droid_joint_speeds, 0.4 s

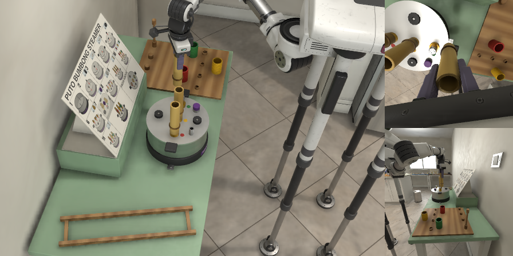R joints 53 106 -71 118 -67 99 44, 626 68 299, 0 0 -100, 43 -90 0, 32. Torso joints 628. Base. Camera 437 1314 1481, 6 -63 -77, -99 -16 5

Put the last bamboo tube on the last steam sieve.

[-0.19, 0.09, 0.01, 0.07, 0.09, -0.07, 0.27, 0.80, 0.000, 0.000, 0.000, 0.000]
